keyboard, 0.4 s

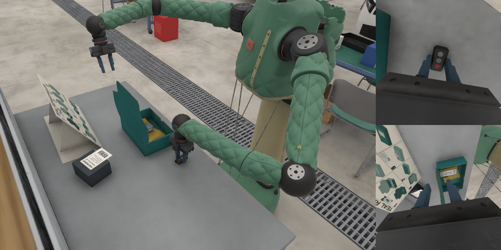R -374 634 1212, 20 94 -28, 80 0 60, 39. L 2 921 892, 0 100 0, 75 0 -66, 33. Base. Camera 939, 2 63 78, 100 -4 0

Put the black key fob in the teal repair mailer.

R> s1 L> a16 r55 w11 e1 x33
